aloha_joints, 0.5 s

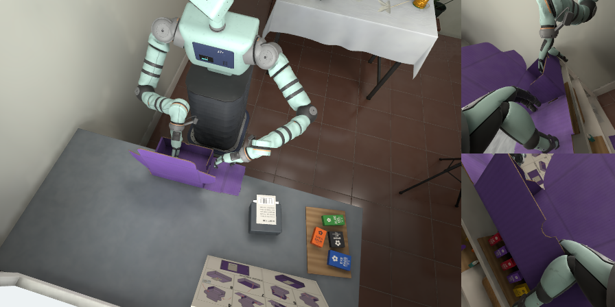R joints 51 22 -39 111 44 -115 79, 540 -50 806, 16 -13 -98, 97 23 13, 81, tips 12 -10 103, 17 89 104, 3 90 105. L joints 46 60 -30 102 109 -58 -17, 549 178 832, 13 -25 -96, -43 85 -28, 57, tips 13 -4 104, 18 -74 105, 3 -74 105. Torso joints 159. Base. Camera 991 272 1863, -44 -7 -90, -27 96 6
[0.809, 1.055, -0.528, 1.777, 1.902, -1.014, -0.295, 0.71, 0.013, -0.004, 0.104, 0.018, -0.074, 0.105, 0.003, -0.074, 0.105, 0.897, 0.387, -0.687, 1.940, 0.776, -2.015, 1.371, 1.00, 0.012, -0.010, 0.103, 0.017, 0.089, 0.104, 0.003, 0.090, 0.105, 0.159, 0.000, 0.000, 0.000]

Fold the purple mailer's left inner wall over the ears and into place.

[0.540, 1.213, -0.351, 1.903, 1.906, -0.837, -0.341, 0.71, 0.013, -0.004, 0.104, 0.018, -0.074, 0.105, 0.003, -0.074, 0.105, 0.900, 0.381, -0.680, 1.910, 0.807, -2.018, 1.363, 0.91, 0.012, -0.010, 0.103, 0.018, 0.090, 0.104, 0.006, 0.081, 0.107, 0.158, 0.000, 0.000, -0.001]
